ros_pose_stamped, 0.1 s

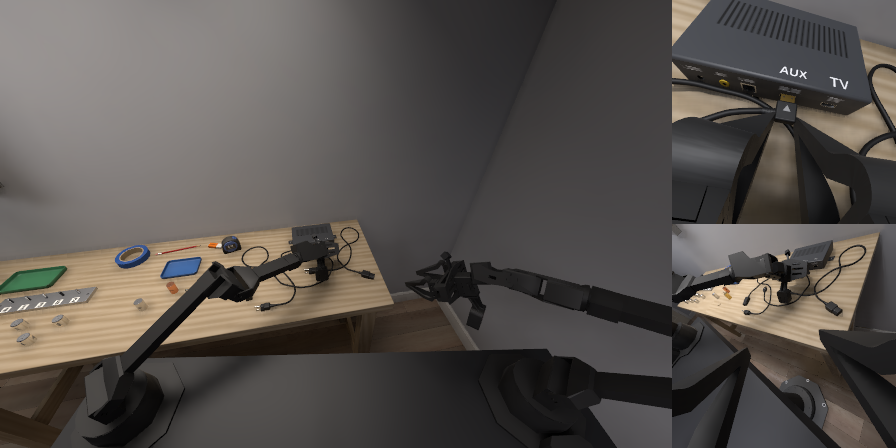R 269 -217 233, 46 69 -56, 71 -66 -23, 66. L 600 56 27, 72 11 -69, 13 -99 -2, 19. Camera -121 -2 720, 79 -2 -61, -2 -100 0
right_pose: {position: {x: 0.2689, y: -0.2169, z: 0.2330}, orientation: {x: -0.830, y: -0.303, z: -0.376, w: 0.278}}
right_gripper: {position: 0.0660}
left_pose: {position: {x: 0.5997, y: 0.0564, z: 0.0266}, orientation: {x: -0.917, y: -0.058, z: -0.392, w: 0.034}}
left_gripper: {position: 0.0188}

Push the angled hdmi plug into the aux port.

right_pose: {position: {x: 0.2688, y: -0.2169, z: 0.2330}, orientation: {x: -0.830, y: -0.302, z: -0.376, w: 0.278}}
left_pose: {position: {x: 0.6012, y: 0.0567, z: 0.0279}, orientation: {x: -0.917, y: -0.060, z: -0.393, w: 0.034}}
left_gripper: {position: 0.0144}
